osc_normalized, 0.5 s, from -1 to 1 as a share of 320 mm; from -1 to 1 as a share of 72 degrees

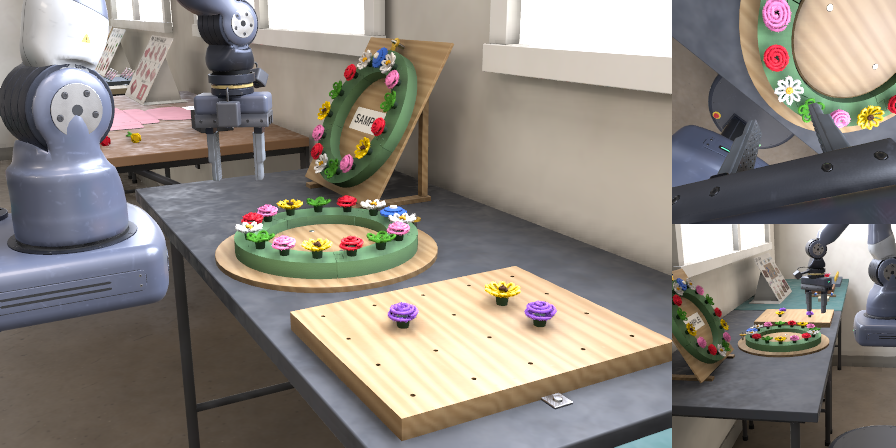R 318 83 145, 1 0 -100, 86 -50 1, 56. Base. Camera -17 -1006 396, 40 87 -29, 91 -42 -2

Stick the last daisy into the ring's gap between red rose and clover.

[-0.047, 0.001, 0.101, 0.000, 0.000, 0.000, -0.01, 0.000, 0.000, 0.000]
